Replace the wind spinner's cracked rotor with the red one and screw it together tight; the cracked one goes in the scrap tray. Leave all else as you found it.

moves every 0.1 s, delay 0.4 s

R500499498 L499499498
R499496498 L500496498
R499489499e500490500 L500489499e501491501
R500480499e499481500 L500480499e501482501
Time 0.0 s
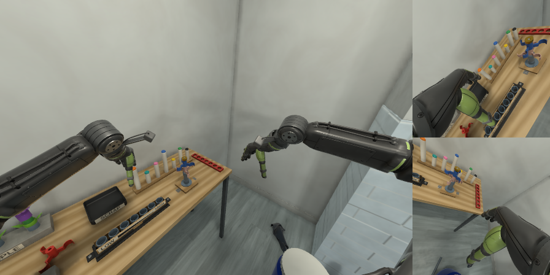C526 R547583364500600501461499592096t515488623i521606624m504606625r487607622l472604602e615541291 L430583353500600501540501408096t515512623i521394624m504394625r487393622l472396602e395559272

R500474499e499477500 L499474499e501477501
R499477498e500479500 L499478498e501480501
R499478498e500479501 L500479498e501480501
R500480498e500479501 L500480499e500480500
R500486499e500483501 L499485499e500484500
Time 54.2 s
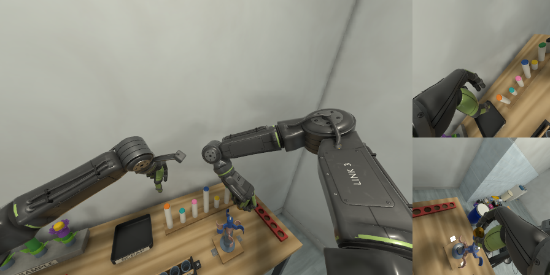C526 R532606339501600500583499444021t514529624i524565625m506566625r490543556l478542551e571531324 L461591346499600500505501400036t515479624i524428625m506427625r490460566l479461560e403564277

R516498506501518499500 L547513489500519499500
R516498506500517499500e509501496 L548512488500519500500
R516497506500518500500e507497495 L549512488500518500500e527499510
R516497506501518500500e508499495 L546511489500516499500e524485510
R517498506501518500500 L543510489500514499500e522475509
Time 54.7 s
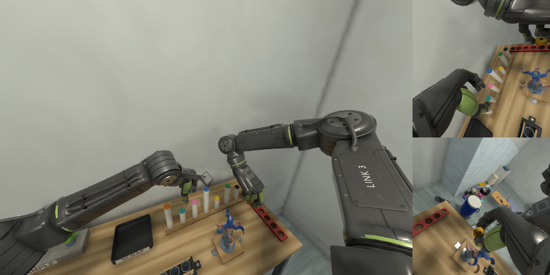C526 R542605343500600500560500420021t514529624i524565625m506566625r490543556l478542551e578531321 L486599341500600500471500404036t515479624i524428625m506427625r490460566l479461560e413569282

R517498506500517500500 L535509491500511500500e522481507
R517498506500518500500 L528507493501508500500e520491505
R517498506500518499500 L519505494501505499500
R518498506501517499500 L511503496500503499500
R517497507501516500500 L505499497
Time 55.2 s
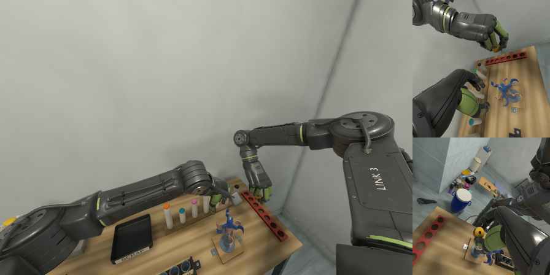C526 R550604347500600500530500405021t514529624i524565625m506566625r490543556l478542551e584531318 L512606335500600500442500418036t515479624i524428625m506427625r490460566l479461560e426564287

R517499507501516500500
R515499505500513500500
R513499504500509500500
R510499503500506499500
R506498501501504499500
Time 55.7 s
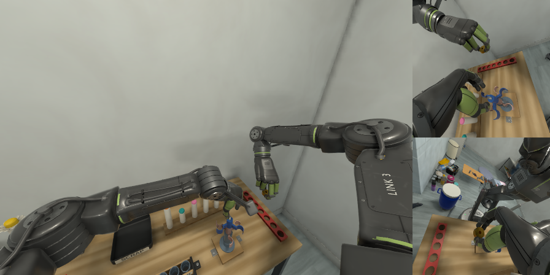C526 R560604351500600500498500400021t514529624i524565625m506566625r490543556l478542551e590534315 L521608333500600500435500424036t515479624i524428625m506427625r490460566l479461560e433563289

hold
R500498499
R499499499500500500500
hold
L499500499
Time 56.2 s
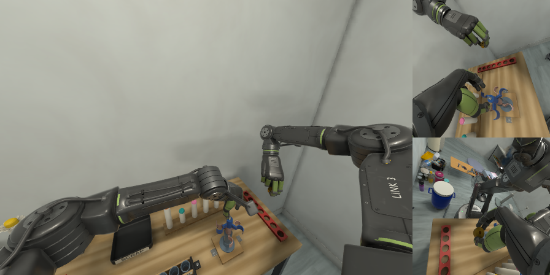C526 R567604353500600500481500402021t514529624i524565625m506566625r490543556l478542551e593536314 L521608333500600500435500424036t515479624i524428625m506427625r490460566l479461560e433563289

L498504500
L498510500
L498516500
L498520499t500495500i500505500m500505500
L499519499
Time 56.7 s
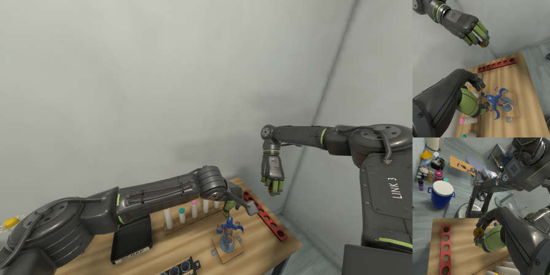C526 R567604354500600500481500402021t514529624i524565625m506566625r490543556l478542551e593536314 L521609333500600500435500424036t515479624i524428625m506427625r490460566l479461560e433563289

L499517499500501500500i500505500m500505500
R500498498 L500512499t501494499m500502499r500500499
L500507498t501500500i500501500m500501500
L500502498t500501500r499500500
L499500498t500502500r500500501
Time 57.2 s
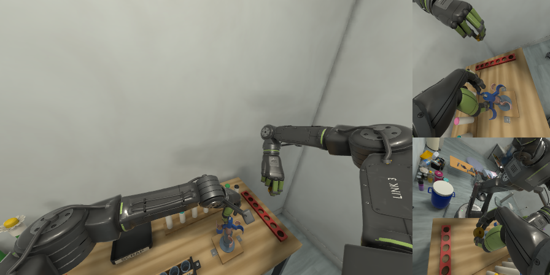C526 R567604354500600500481500402021t514529624i524565625m506566625r490543556l478542551e593536314 L520617334500600500435500424029t515475624i524431625m506431625r490460566l479461560e432568288

Lt499496500i500505500m500505500
hold
Rt502520494i498490497 Lt500496500i500505500m500505500
Lt500501500i500505500m500505500
Lt500499500i500501500m500501500r500500499
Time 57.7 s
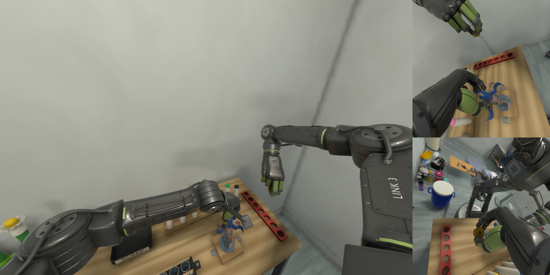C526 R567604354500600500481500402021t514529624i524565625m506566625r490543556l478542551e593536313 L520621334500600500434500425025t515473624i524433625m506433625r490460566l479461560e433571288

Lt501490497i499504498m500503498r500500498l500499499
Lt502482494i498507497m500506496r500500497l501500497
Lt502478493i498510497m500509496r500500497l501500497
Lt502480494i498510497m500509496r500500497l501500497
Lt502481494r500500497l501500497
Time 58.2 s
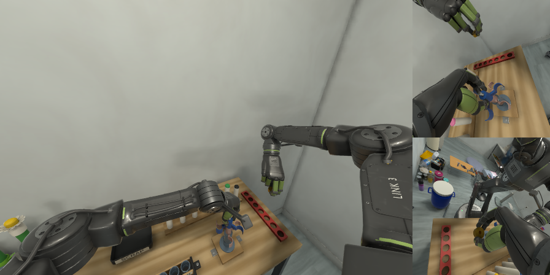C526 R567604354500600500481500402022t514529624i524565625m506566625r490543556l478542551e593536313 L520621334500600500434500425018t515472624i524439626m506439626r490460566l479461560e433571288

Li498511496r500500497
Lr500500497l500500498
hold
L500498499r500499497l500499498
L500493499
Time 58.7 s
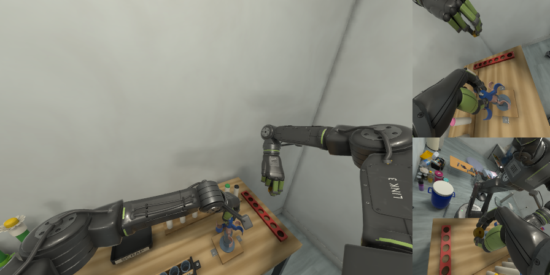C526 R567604354500600500481500402022t514529624i524565625m506566625r490543556l478542551e593536314 L520621334500600500434500425014t515468624i524438626m506439625r490460562l479461555e433571288

L499486498
L499478498r499499499l500499499
L499472499
L495466500e500479502
L489463500r500499499l500499499e493476500
Re499500500 L472470503500501500500e479473496
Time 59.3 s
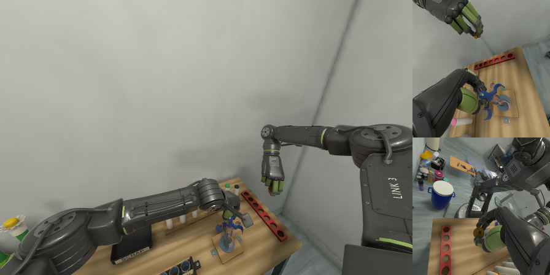C526 R567604354500600500481500402022t514529624i524565625m506566625r490543556l478542551e593536314 L520619334500600500434500425014t514468624i524439625m506439625r491459557l479460552e433569288

L457483505e466484491
L449500506500502500500e463505488
L452515505
L459530505500502500500
L468538504500502500500
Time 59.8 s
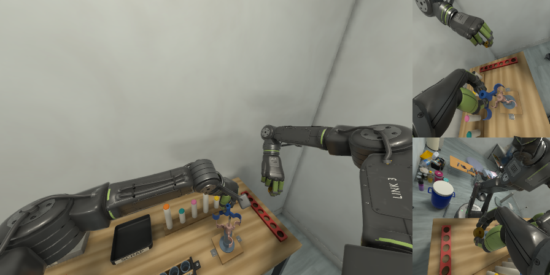C526 R567605354500600500481500402022t514529624i524565625m506566625r490543556l478542551e593536314 L515603335500600500434500425014t514468624i524439625m506439625r490458556l478458551e427558288

L476546502500502500500
L482548501500502500500
L486551500500502500500e497526493
L491550500500502500500e502525495
L495549500e506526496
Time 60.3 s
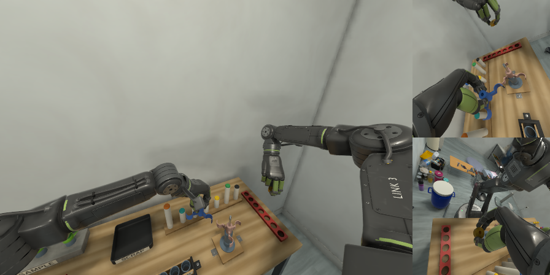C526 R567604354500600500481500402022t514529624i524565625m506566625r490543556l478542551e594536314 L492613338500600500431500427014t514468624i524439625m506439625r490458556l478458551e410566281

L498544499500501500500e508524497
L499534498e507518497
L500524498
L500515499501500500500
L499508499
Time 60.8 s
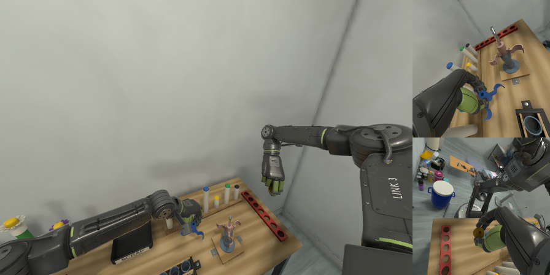C526 R567604354500600500481500402022t514529624i524565625m506566625r490543556l478542551e594536313 L486640339500600499429500429014t514468624i524439625m506439625r490458556l478458551e409581277

L499502499
Lt504481493r500499500
hold
hold
hold
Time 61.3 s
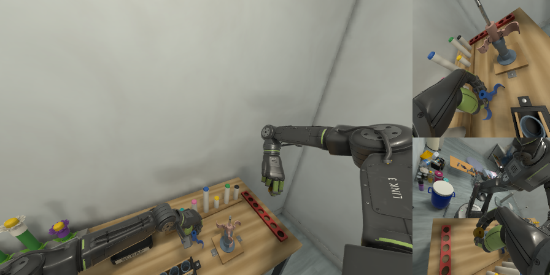C526 R567604354500600500481500402022t514529624i524565625m506566625r490543556l478542551e593536313 L485653339500600500428500430014t514468624i524439625m506439625r490458556l478458551e411588276

L500499499
L500501499
L500503498
L499504498
L499504498
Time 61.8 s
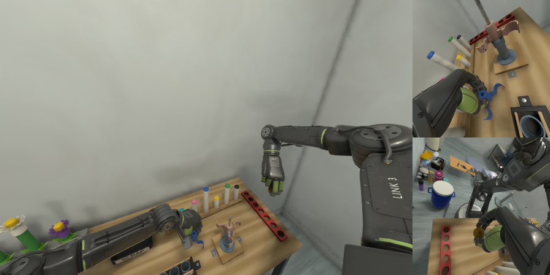C526 R567604354500600500481500402022t514529624i524565625m506566625r490543556l478542551e593536314 L485654339500600500429500430014t515468624i524439625m506439625r490457556l478458551e411588276

L500503499
L500503499
L500503499
L500499499
L499498498
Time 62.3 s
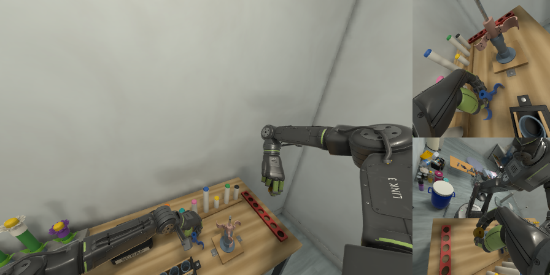C526 R567604354500600500481500402022t514529624i524565625m506566625r490543556l478542551e593536314 L485656339500600500429500430014t515468624i524439625m506439625r490457556l478458551e411589275

hold
L499499499
hold
hold
Lt502483495i499509497m499508497
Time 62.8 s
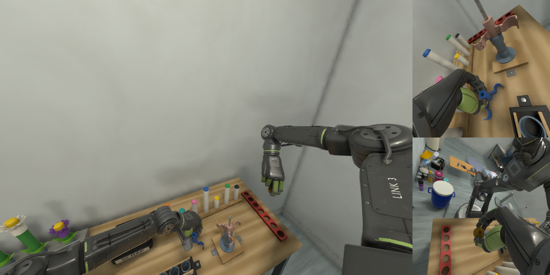C526 R567604354500600500481500402022t514529624i524565625m506566625r490543556l478542551e593536314 L485656339500600500429500430014t515468624i524439625m506439625r490457556l478458551e412589275

Lt501492498i499504499m500504499
Lt500501500i500499500m500499500
Lt500502500i500497500m501497500
Li500498500
Lm500499500
L500499498
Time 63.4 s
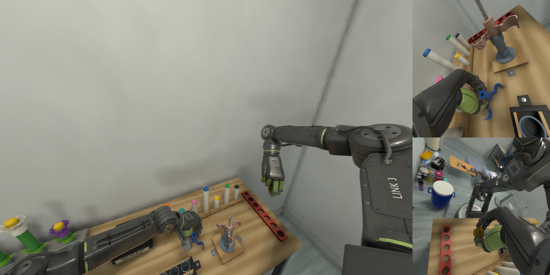C526 R567604354500600500481500402022t514529624i524565625m506566625r490543556l478542551e593536314 L485656340500600500429500430015t515468624i524439625m506439625r490457556l478458551e412589275

hold
hold
L499493499t500502500i500498500m500498500
L499486499t500508500i500492500m500492500r500501504l500501501
L501476499l500502505
L504468498r500503504l500501504
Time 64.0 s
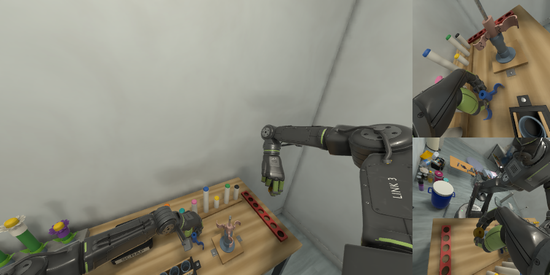C526 R567604354500600500481500402022t514529624i524565625m506566625r490543556l478542551e593536314 L485656339500600500429500430019t515470624i524436625m506436625r490457556l478458551e412589275

L511459497500499500500m500498500r500501505l500500504
L518453495500498500500i500499500r500501505l501501504
L523451494500498500500r500499503l501501504e510474513
L526452495500498500500r500500502e514473514
Rt501520494 L529454494500498500500e518475514
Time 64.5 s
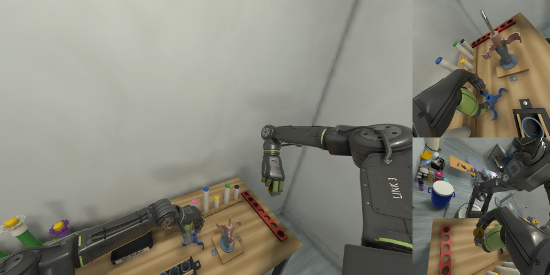C526 R567604354500600500481500402022t514529624i524565625m506566625r490543556l478542551e593536314 L487645339500600500429500430035t515478624i524428625m506429625r490460561l478460555e410585276

L531456493500498500500l500500501e521477513
L533457493500498500500e525476513
L535462493500498500500r500500501
L538477492500498500500
L537493493500498500500
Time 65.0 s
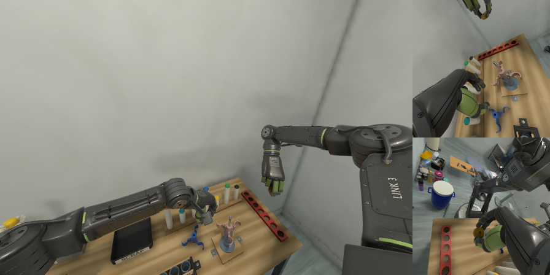C526 R567604354500600500481500402021t514529624i524565625m506566625r490543556l478542551e593536314 L500620337500600500432500427036t515478624i524428625m506428625r490460565l479461559e415572282

L524516495
L509533497500499499500
L500538498
L498534499t500496500i500505500m500504500
L499528499
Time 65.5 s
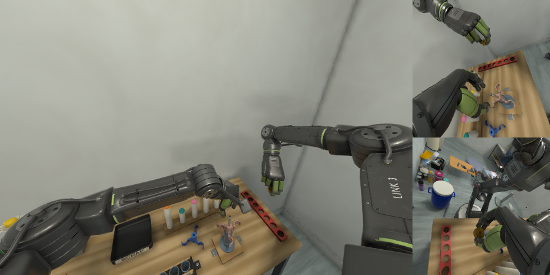C526 R567604354500600500481500402021t513529624i524565625m506566625r490543556l478542551e593536314 L520609334500600500434500425036t515478624i524428625m506428625r490460566l479461560e430563288

L500522498i500505500m500504500
Rt503520494 L500515498t501500500i500501500m500501500e503515497
L500509498t501493499i499504499m500503499r500500498l500500499e503515497
Lt500498500i500502500m500501500r500500499e503510498
Lt501491498i499505499m500505499r500500498l500500498
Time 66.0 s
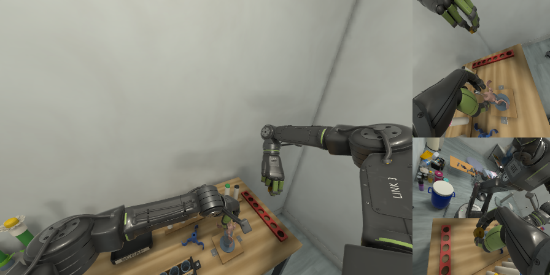C526 R567604354500600500481500402021t513529624i524565625m506566625r490543556l478542551e593536314 L521627334501600499435500424029t515475624i524432625m506431625r490460566l479461560e433574287

L499498499t500499500i501500500m500501500r500500501l500500501
Lt499499501i500504500m500503501
Lt499505501i500498500m500503501
Lm500504501
Lm500505500
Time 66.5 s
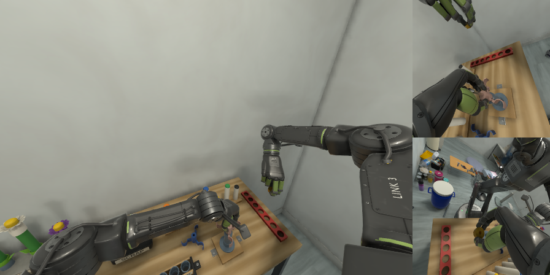C526 R567604354500600500481500402021t513529624i524565625m506566625r490543556l478542551e593536314 L521631333501600500435500424019t516469623i523436625m506435624r490460565l479461558e433580286

Lt501495499i500502500m500502499
Lt501486497i499506499m500505497r500500498l501500498
Lt502480495i499510498m499508496r500500497l501500497
Lt501484495i499507498
Rt504520494 Lt501489497m500507497r500500497l501500497
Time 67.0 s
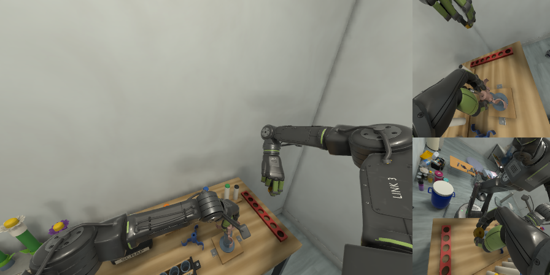C526 R567604354500600500481500402021t513529624i524565625m506566625r490543556l478542551e593536314 L521631334501600500435500424022t515474624i523434625m506439626r490460566l478461560e433580286

Lr500500497
Ll500500498
Lr499500497l500500498
hold
Lr500499497l500499498
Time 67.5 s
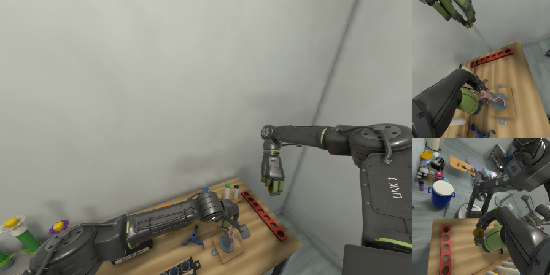C526 R567604354500600500481500402022t514529624i524565625m506566625r490543556l478542551e593536314 L521631333501600500435500424015t516468623i523438625m506439625r491460562l479461556e433580286

L499493498
L499487498
L499479499r499499499l500499498
L499473499
L500467498
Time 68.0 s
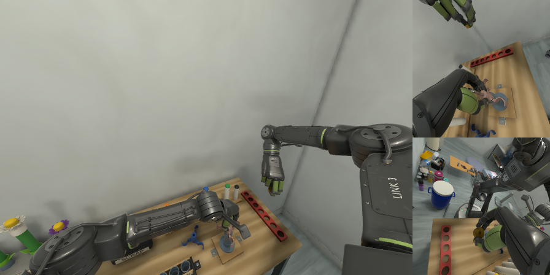C526 R567604354500600500481500402022t515529625i524565625m506566625r490543556l478542551e593536314 L520631333500600500435500424015t516468624i523438625m506439625r490460558l479460553e433580286

Rt501520493m500490496 L499462498t500488496r500499499l500499499e502476505
L499459499e500463505
L496459499500499501500e498461503
Re499501501 L482462500500496501500e488461499
L467467501500493500500e476467494
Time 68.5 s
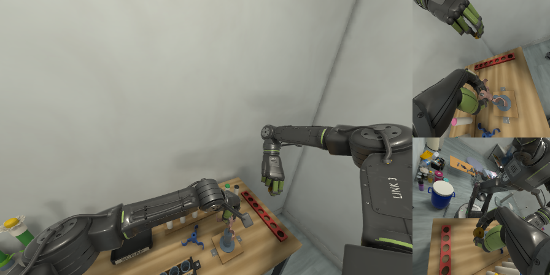C526 R567604354500600500481500402022t515529625i524565625m506566625r490543556l478542551e593536314 L521618333501600500435500424015t516468624i523438625m506439625r490459557l478459551e433574287

L456476503500491500500t500487496r500499500
L450486503500491500500t500488497i499505499
L448494503500490500500
L448499503500490500500
L449503503500490500500
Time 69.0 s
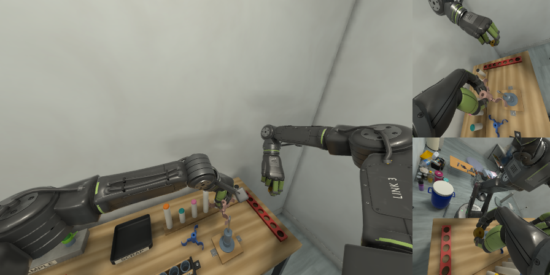C526 R567604354500600500481500402022t514529624i524565625m507566625r490543556l478542551e593536314 L511598334500600500440500420015t515468623i523438625m506439625r490458556l478458551e426555287

L449505503499489500500
L449507503499488500500
L450509503500489500500
L449513503500489501500
L451515503500489501500
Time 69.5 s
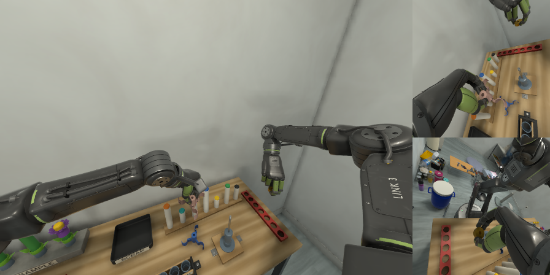C526 R567604354500600500481500402022t514529624i524565625m507566625r490543556l478542551e593536313 L484597337501600500456500410015t515468624i523438625m506439625r490457556l478458551e407554279

L451516503500488500500
L452519503500488500500
L454522503500489501500
L455524503500489501500
L457527502500489500500
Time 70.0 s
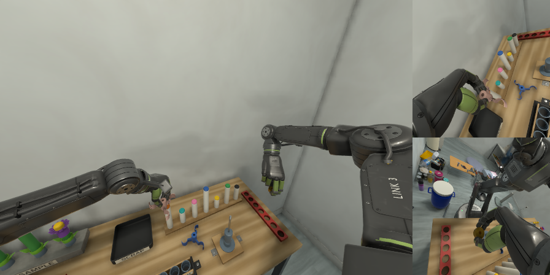C526 R567604354500600500481500402022t514529624i524565625m507566625r490543556l478542551e594536314 L457604339500600500476500403015t515468624i523438625m506439625r490457556l478458551e392559269

L460531502501489500500e491513486
L464535502501490500500e494514489
L468538501500490500500t501487496i499507498e497516492
L476540500500491500500t501488496i499506498m499506498
L482539500500493500500
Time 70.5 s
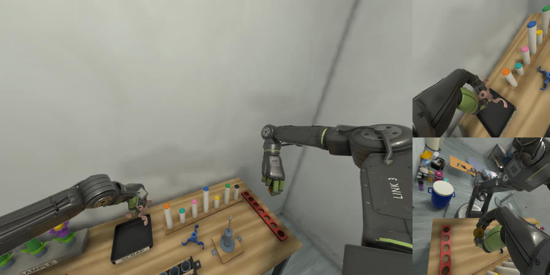C526 R567604354500600500481500402022t514529624i524565625m507566625r490543556l478542551e594536314 L433617342500600499497499400015t515468624i523438625m506439625r490457556l478458551e384566259

L490534500501495500500t501487496
L496527499501496501500t501489496
L499517499
L499509499500499500500t501489497
L500503499
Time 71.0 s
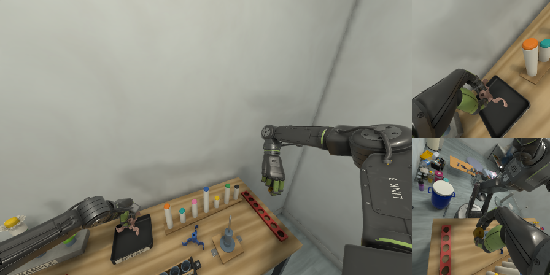C526 R567604354500600500481500402022t514529624i524565625m507566625r490543556l478542551e594536314 L419638343501600499513499401015t515468624i523438625m506439625r490457556l478458550e382575254

hold
hold
hold
Rt503520494 L500500498
L500502497
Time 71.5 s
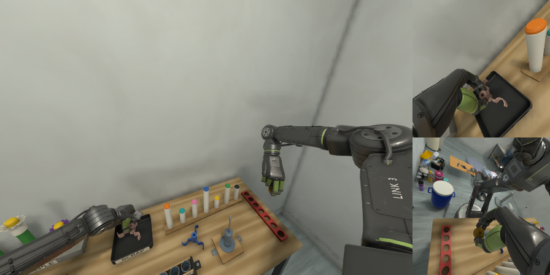C526 R567604354500600500481500402022t514529624i524565625m507566625r490543556l478542551e594536314 L419646343500600500516500401015t515468624i523438625m506439625r490457556l478458550e384580254

L500504496
L499504496
L500504496
L500504496
L500505497
L500505498
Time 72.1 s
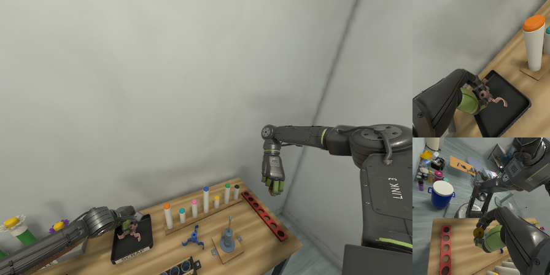C526 R567604354500600500481500402022t514529624i524565625m507566625r490543556l478542551e594536314 L419647342500600500516500401015t515468624i523438625m506439625r490457556l478458550e384581254

L500504498
L499504499
L499504499
L500504499
L500504499
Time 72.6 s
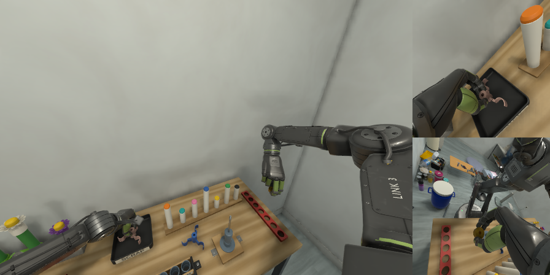C526 R567604354500600500481500402022t514529624i524565625m507566625r490543556l478542551e594536314 L419650341500600500516500401015t515468624i523438625m506439625r490457556l478458550e384583253

L500504499
L500504498e501500501
L499504498e501500501
L499504499e502501502
L500505499
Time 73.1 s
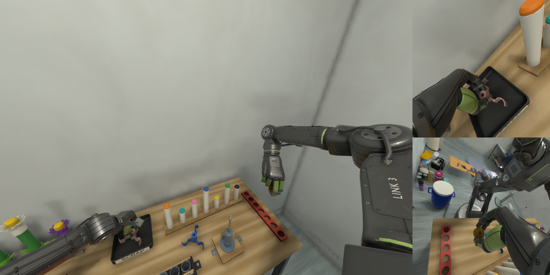C526 R567604354500600500481500402022t514529624i524565625m507566625r490543556l478542551e594536314 L419653341500600500516500401015t515468624i523438625m506439625r490457556l478458550e385584253

L499499499t501486496i499507498
L499498498t501485495
Lt501484495i499508498m500508497
Li499509497
hold
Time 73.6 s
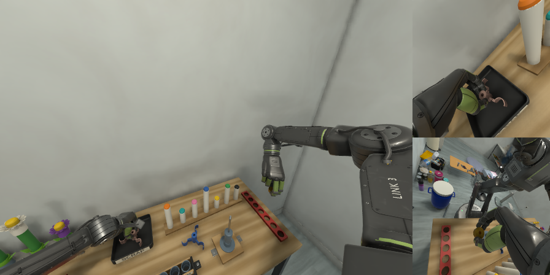C526 R567604354500600500481500402022t514529624i524565625m507566625r490543556l478542551e594536314 L419655342500600500516500401014t515468624i523438625m505440625r490457556l478458550e385585254

hold
Lt501487496i499507498m500506498
L500499499t500495499i500502499m500502499
Lt500501500i500499500m500499500
Lt500502500i500497500m500498500
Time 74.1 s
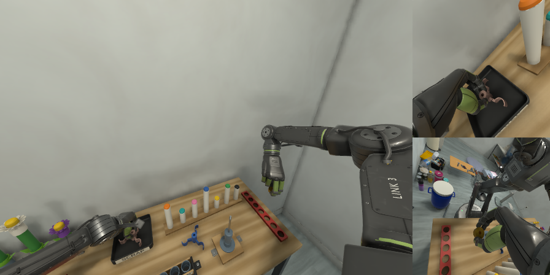C526 R567604354500600500481500402022t514529624i524565625m507566625r490543556l478542551e594536314 L419655341500600500516500401014t515468624i524439625m506440625r490457556l478458550e385584254

hold
hold
hold
Li500501500
hold
hold
